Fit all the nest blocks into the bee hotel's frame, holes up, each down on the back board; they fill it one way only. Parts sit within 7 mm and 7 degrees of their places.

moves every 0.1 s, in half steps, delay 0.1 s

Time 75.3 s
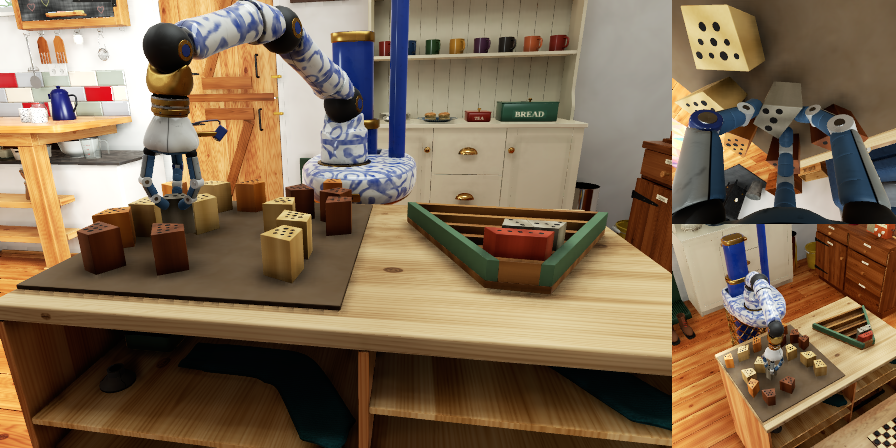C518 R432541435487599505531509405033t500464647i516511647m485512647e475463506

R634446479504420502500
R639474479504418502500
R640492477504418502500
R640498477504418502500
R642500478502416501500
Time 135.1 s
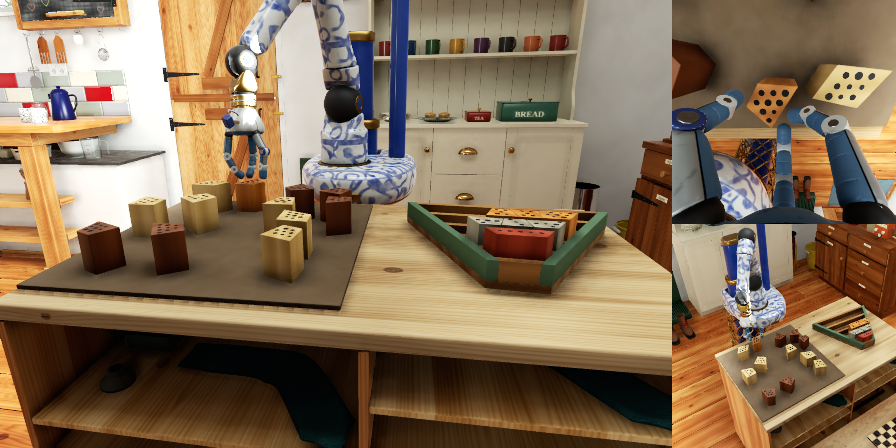C518 R446550503500599487424508564040t500442647i512506646m489507646e491430549

R501522498
R504518497
R504510497
R504504497
hold
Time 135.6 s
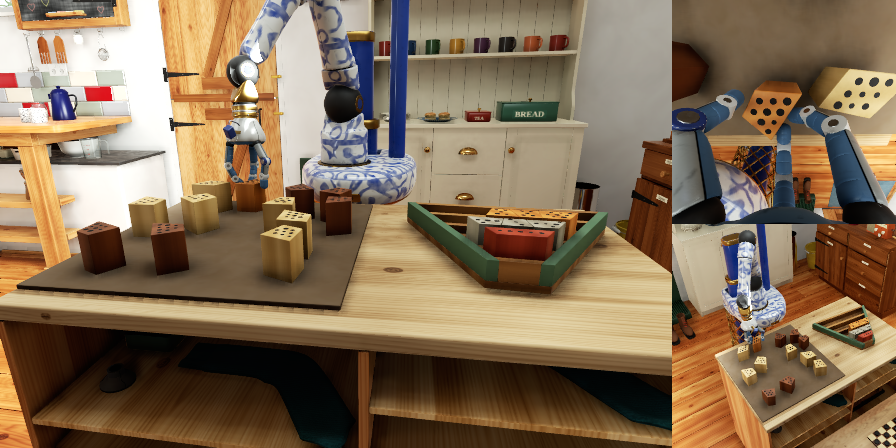C518 R447553503499599487424508564040t500442647i512507646m489507646e489431546

hold
hold
Rt500514500
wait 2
Rt500510499
R500500500t500514499m499499501
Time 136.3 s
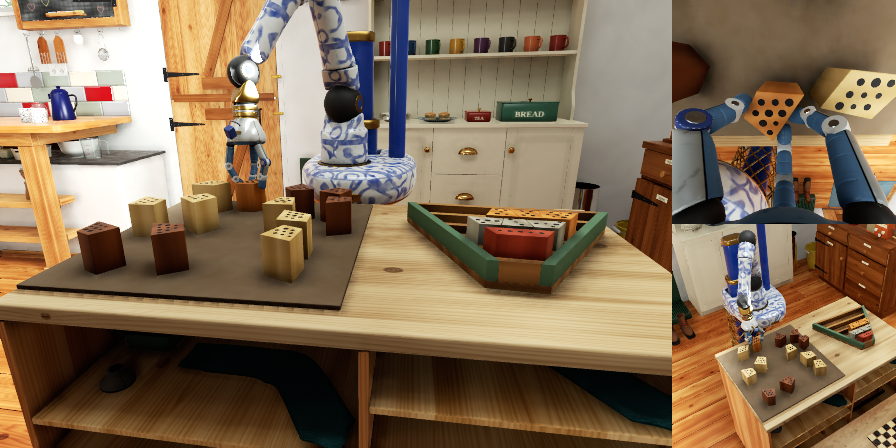C518 R447553503499599487424508564034t500452647i512508647m489508646e489431547

Rt500517498m499498501
Rt500519497i499496500m499496500
Rt500519496i499492499m499493499
Ri499489499m499490498
hold
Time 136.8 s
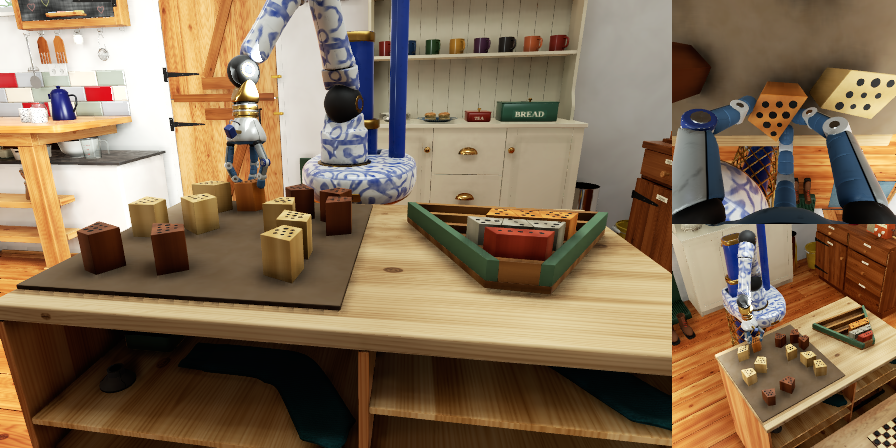C518 R447553503499599487424508564033t500457647i512510648m488510648e490431547

hold
R510482494500490500500
R523456487500474500500
R543424477500450500500
R560406466500428500500
R576420458501410498500
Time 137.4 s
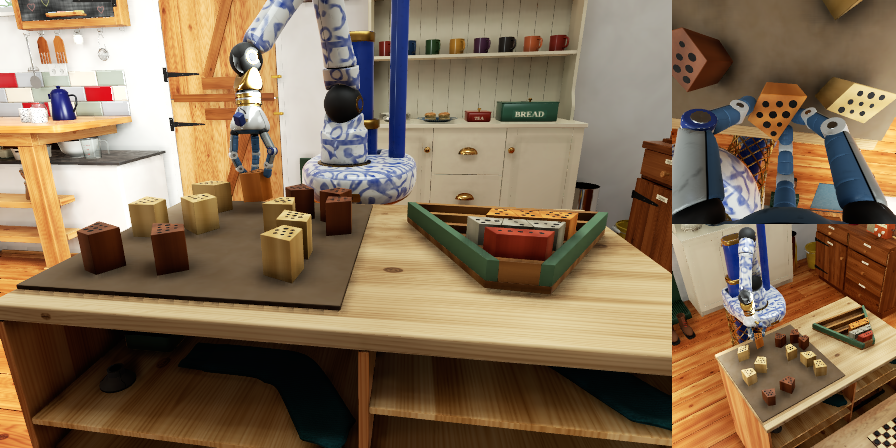C518 R454541499503599487409508541034t500457647i512510648m488510648e496428556

R584450455500400496500
R586476454500398496500
R585492456501396498500
R583500457501396498500
R583502457502396496500
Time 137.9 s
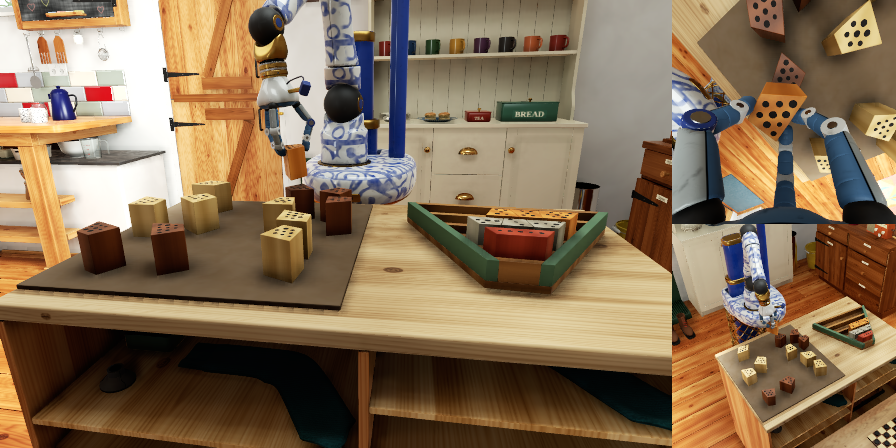C518 R476531487512599496413509451034t500457647i512510648m488510648e499428552

R580500458502396496500
R577500459502398496500
R575500460501398498500e496514455
R574500457501398498500
R572500456501398498500
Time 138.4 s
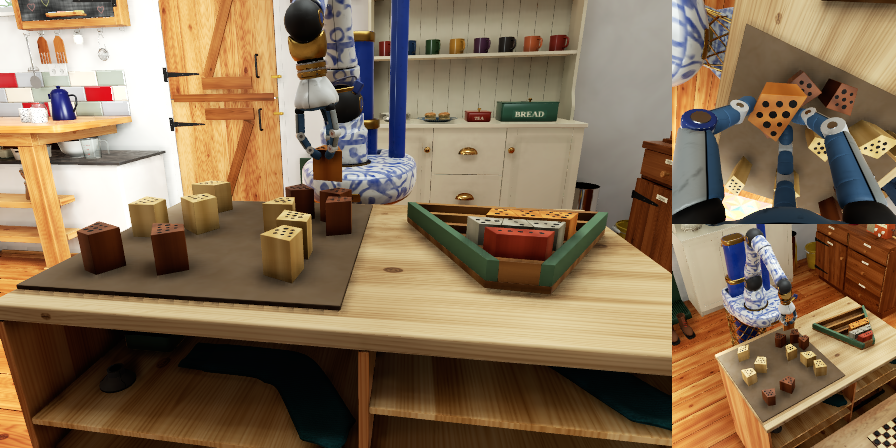C518 R497532476510599511492512401034t500457647i512510648m488510648e499432540

R572500456501398498500
R570500455500398500500
R569500452500398500500
R569500450500398500500
R569500448500398500500
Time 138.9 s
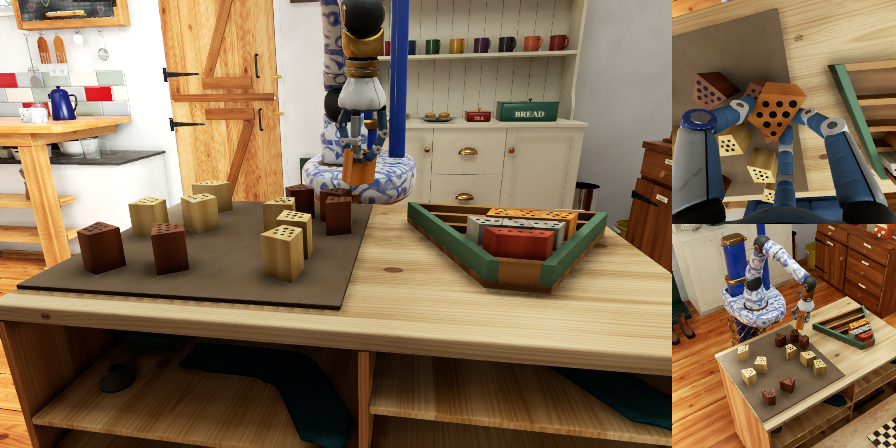C518 R516532464496599517578513438034t500457647i512510648m488510648e502439525

R570500446499398502500
R571500444499398502500
R572500443497398501500
R572500443497398501500
R575502442497398501500
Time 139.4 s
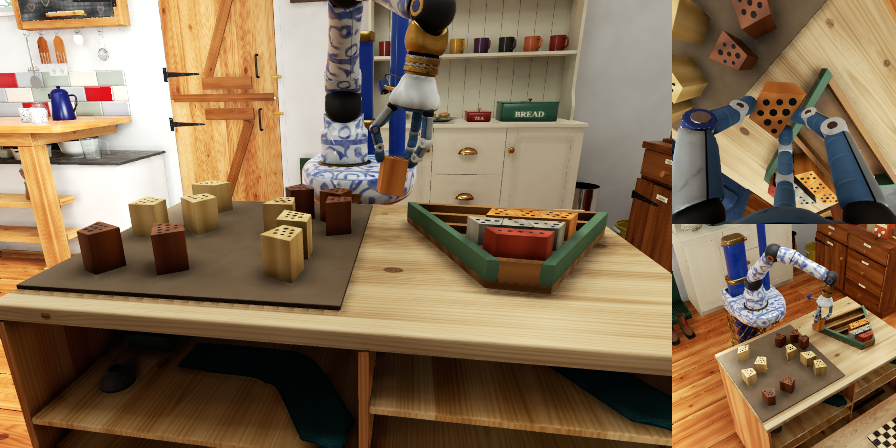C518 R535532448483598507595514529034t500457647i512510649m487510648e509449512

R578508441497398501500
R574524444496404500500
R569538448496414500500
R553538462496434498500
R535528475496456498500
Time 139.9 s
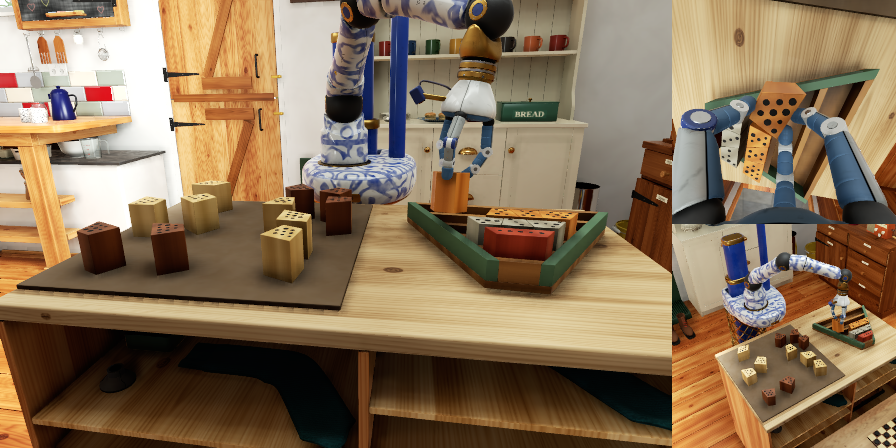C518 R556539432484598490533515593034t500457647i512510649m487510648e517461502

R515516488498478499500
R505510496
R498504499498500499500
hold
hold
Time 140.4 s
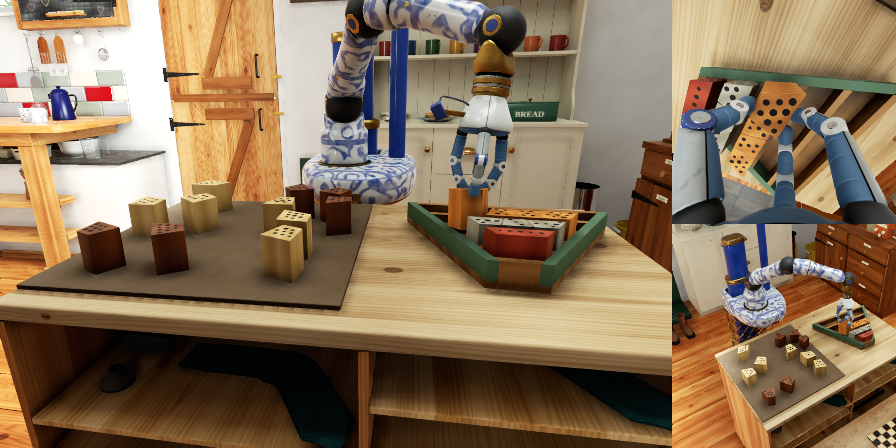C518 R558541431486598488524515596034t500457647i512510649m487510648e518463501

hold
R503498499502500501500
R507496499503500504500
R509494500506502505500
R508496502
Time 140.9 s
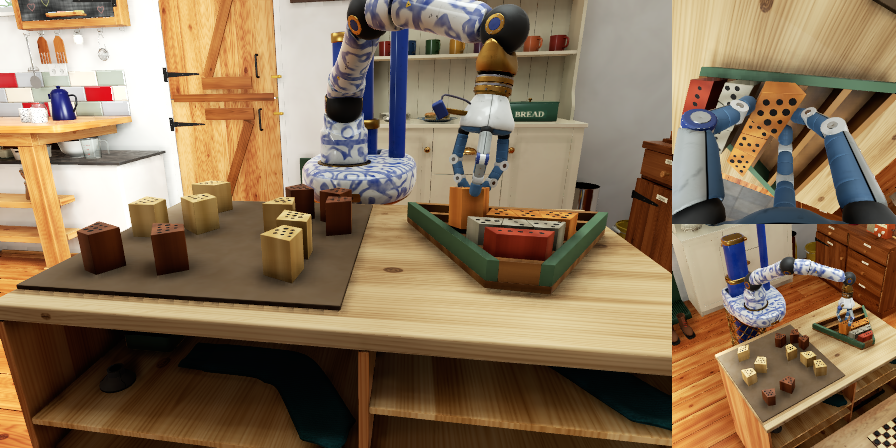C518 R559541430484598490524514596034t500457647i512510649m487510648e520465500

R504502500
R500506500
R500508500
R501508503
R501504507
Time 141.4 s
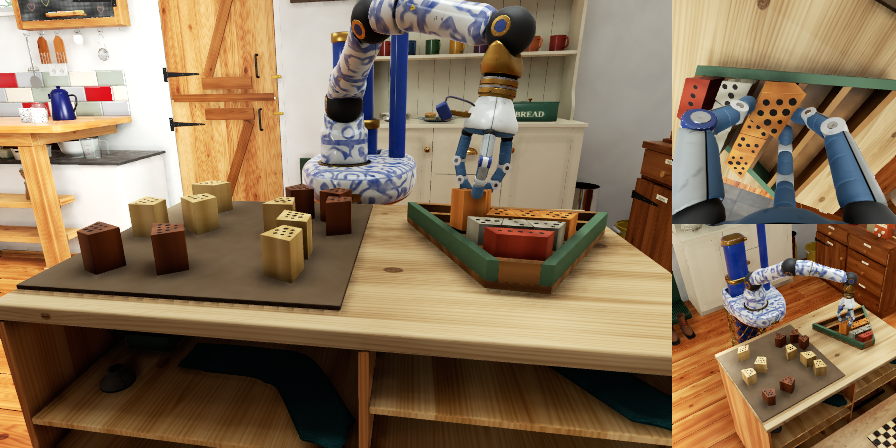C518 R560542431483598491525513596034t500457647i512510649m487510648e521466499

R500504504502500501500
R500504500
R500506496504500500500
R498506495508500497500
R497508492511500497500
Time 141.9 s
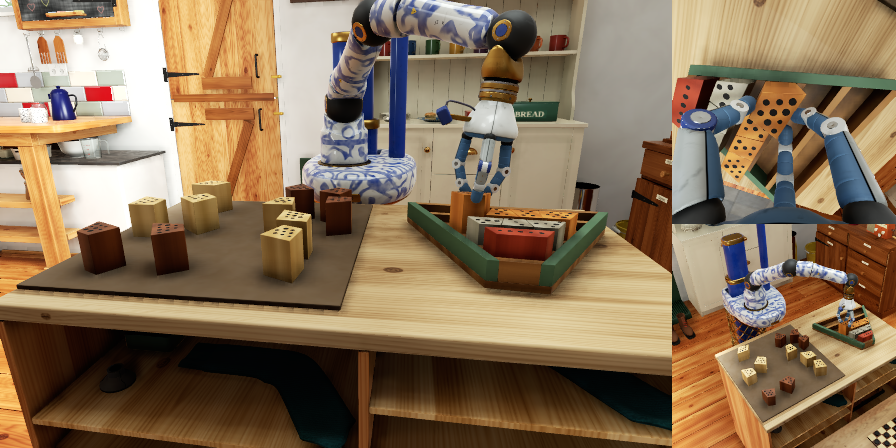C518 R560544431484599495525509596034t500457647i512510649m487510648e521468498

R497508492510500498500
R497508492508500497500
R496510494506500496500
R496510494505500498500
R498510495504500500500
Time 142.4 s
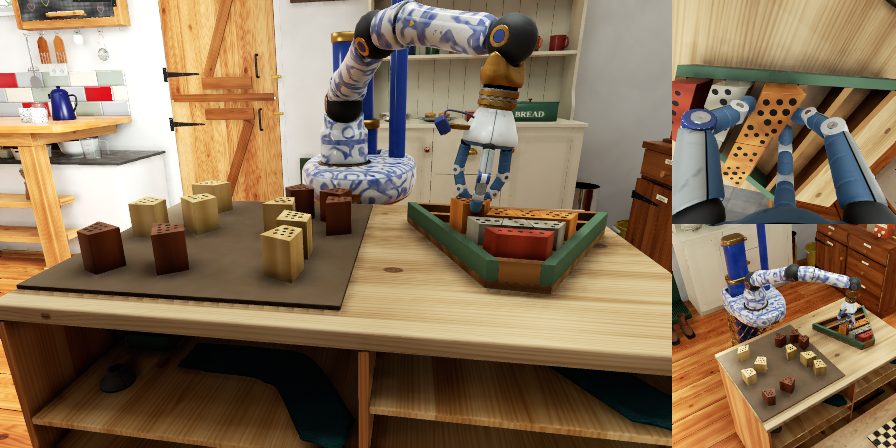C518 R559547429486599503525501597034t500457647i512510649m487510648e523475494

R499510497
R498512499
R500510500
R500510500
R498508499
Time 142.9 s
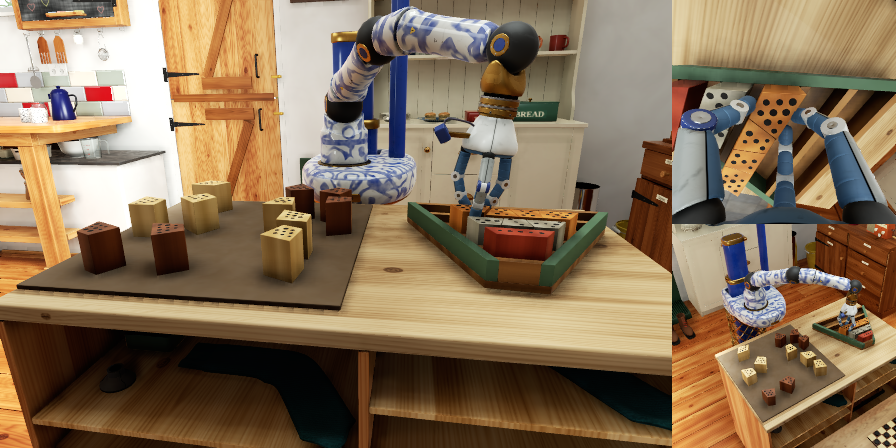C518 R559550429486599504525500597034t500457647i512510649m487510648e523477494

hold
hold
Rt500500499i509505500m491505500
Rt500499499i508504499m492504499
hold
Ri508503498m492503498
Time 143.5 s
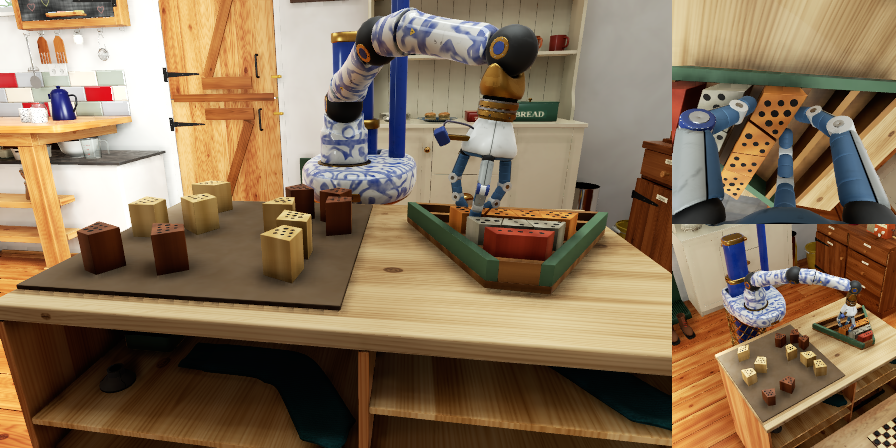C518 R559550429486599504525500597044t500457646i518514648m480514647e523477494

Ri509503499m489505500
Rt500499501i513506501m487508501
Ri512507502m491506502
Rt500499502i508506502
hold
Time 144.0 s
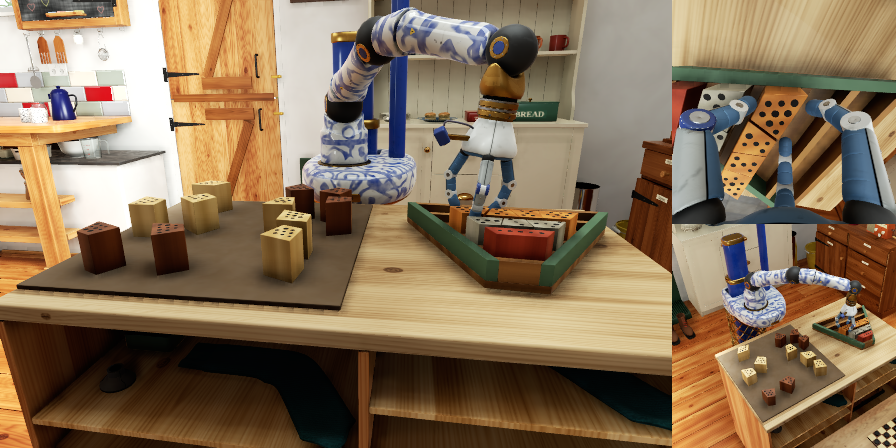C518 R559550429486599503525500597065t500457647i532521649m467521648e523477494

Ri501501501
hold
Rt500499499
R500498500t500499498
R498480499500502500500t500499497
R491460500498508499500t500499497
R470456498493524496500t500500499
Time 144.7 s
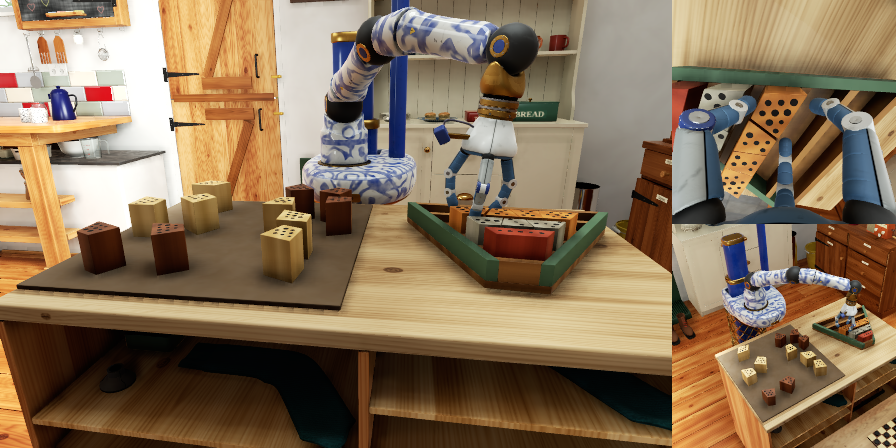C518 R559547428486599503526501597066t500456645i533523650m467521648e523475494

R447466493489544495500t500500501i501499498m499500499
R422480489487566491500t500501502i502499498m498499499
R403492488481584488500i502499498
R391498489480592485500i502499499
R389500488482594482500m499500499
